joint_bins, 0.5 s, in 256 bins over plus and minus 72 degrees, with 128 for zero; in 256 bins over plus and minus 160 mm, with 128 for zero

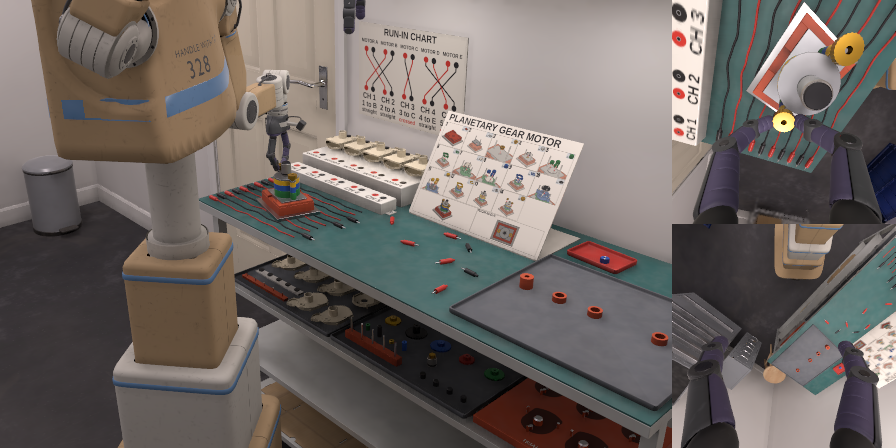R joints 154 -8 -141 68 -74 79 55, 385 -140 638, 0 0 -100, 0 100 0, 126, tips 0 -74 146, 0 74 147. L joints 1 12 78 85 11 -97 -15, 75 640 118, 0 1 -100, -28 -96 -1, 20, tips 0 19 145, 0 -18 145. Torso joints 711. Base. Camera 529 -1328 809, -14 91 -40, 99 14 -1

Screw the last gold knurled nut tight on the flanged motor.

128 128 128 128 128 128 128 255 128 128 128 128 128 128 131 129 143 126 78 128 51 10 128 127 127 128 131 125 128 128 128 128
